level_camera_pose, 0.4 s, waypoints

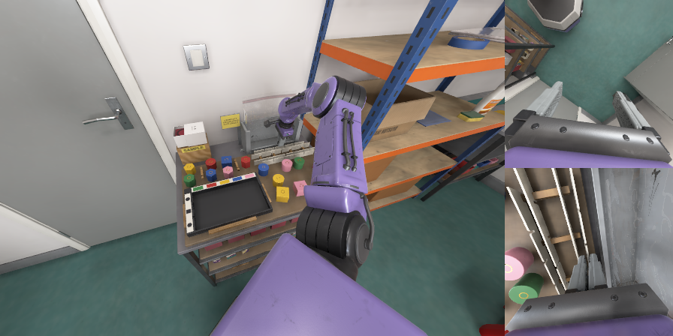R 146 549 700, -5 99 15, -30 -15 94, 8. L -548 279 -149, 0 100 0, -64 0 -77, 94. Base. Head -50 46. Camera 1379, 0 73 69, 100 0 0
R537637425495599515470485594008 L363570213500600500436500423094 B500500500 E500500

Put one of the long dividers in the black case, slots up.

R537643426495599516470484594009 L363570212
